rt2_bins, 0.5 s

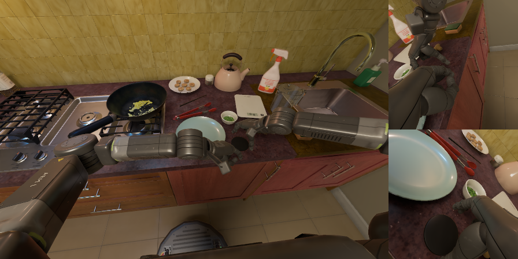R 447 -277 43, -3 -1 -100, 94 34 -3, 96, tips 15 -12 123, 24 106 124, 6 106 125, -10 40 66, -21 39 59. L 301 -156 82, -17 -21 -96, -57 81 -8, 0, tips 33 -78 95, 29 -110 121, 6 -40 64, -10 -38 59, -22 -38 54. Base. Head -6 48. Camera 71 -11 559, 66 -7 -75, -10 -99 0

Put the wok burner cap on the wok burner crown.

0 128 128 126 128 128 128 0 128 128 128 128 128 128 128 128 128 128 128 128 128 128 128 128 125 124 127 127 125 255 128 128 128 128 128 128 128 128 128 128 128 128 128 128 128 128 128 128 128 128
